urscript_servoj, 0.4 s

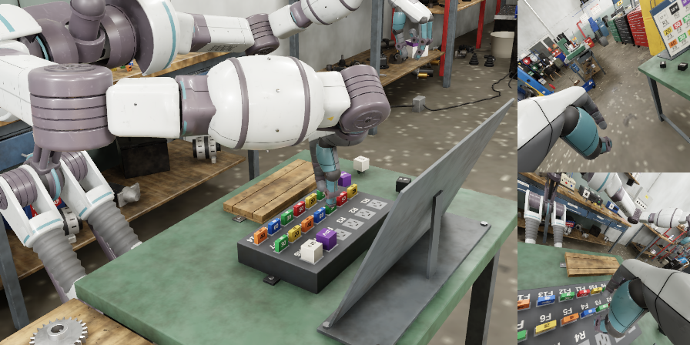R joints 125 22 -98 77 133 -80 -86, 722 48 106, -1 0 -100, -71 70 1, 25, tips 22 27 153, 22 89 155, 9 55 92. L joints 27 75 34 94 80 -82 -7, 604 723 218, 1 0 -100, -100 4 -1, 8, tips 21 -38 153, 24 -78 155, 9 -55 92. Torso joints 387. Base. Camera 1239 -842 620, -55 72 -42, 81 59 -5
servoj([2.1812, 0.3792, -1.7171, 1.3384, 2.3268, -1.4024, -1.5068]) # right
rq_move(202) # right
set_thumb([0.022, 0.027, 0.153]) # right
set_index([0.022, 0.089, 0.155]) # right
set_middle([0.009, 0.055, 0.092]) # right
servoj([0.4672, 1.3070, 0.5873, 1.6359, 1.3910, -1.4383, -0.1201]) # left
rq_move(238) # left
set_thumb([0.021, -0.038, 0.153]) # left
set_index([0.024, -0.078, 0.155]) # left
set_middle([0.009, -0.055, 0.092]) # left
set_torso([0.387])
set_base([0.000, 0.000, 0.0000])

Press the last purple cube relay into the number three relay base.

servoj([2.2274, 0.3803, -1.7670, 1.4848, 2.2982, -1.1010, -1.1661]) # right
rq_move(203) # right
set_thumb([0.022, 0.028, 0.152]) # right
set_index([0.022, 0.090, 0.155]) # right
set_middle([0.008, 0.055, 0.092]) # right
servoj([0.4686, 1.3085, 0.5891, 1.6361, 1.3922, -1.4396, -0.1194]) # left
rq_move(239) # left
set_thumb([0.021, -0.038, 0.152]) # left
set_index([0.023, -0.078, 0.155]) # left
set_middle([0.009, -0.054, 0.092]) # left
set_torso([0.386])
set_base([0.000, 0.000, 0.0001])
